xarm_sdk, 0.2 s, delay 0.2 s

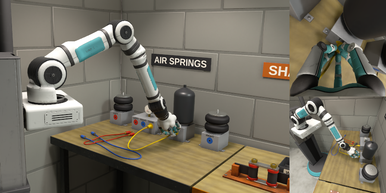R 750 162 63, 62 31 -72, 23 -95 -21, 16, tips 0 -17 146, 14 -5 146, 10 12 146, -8 14 146, -15 -8 146. Base. Camera -171 -1192 591, 47 86 -20, 88 -47 3
arm.set_servo_cartesian([749.6, 162.1, 63.0, -163.6, -41.1, 2.7])
arm.set_gripper_position(84)
arm.move_thumb(0.0, -16.6, 145.8)
arm.move_index(14.5, -4.8, 145.8)
arm.move_middle(9.5, 11.7, 145.7)
arm.move_ring(-7.9, 13.6, 145.6)
arm.move_little(-14.5, -8.2, 145.8)
base.move(0.0, 0.0, 0.0)

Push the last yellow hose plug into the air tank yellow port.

arm.set_servo_cartesian([746.3, 159.7, 69.0, -163.6, -41.1, 2.8])
arm.set_gripper_position(160)
arm.move_thumb(0.0, -23.0, 146.9)
arm.move_index(22.6, -7.7, 147.0)
arm.move_middle(14.1, 18.9, 146.6)
arm.move_ring(-15.8, 20.7, 146.9)
arm.move_little(-25.3, -6.5, 146.6)
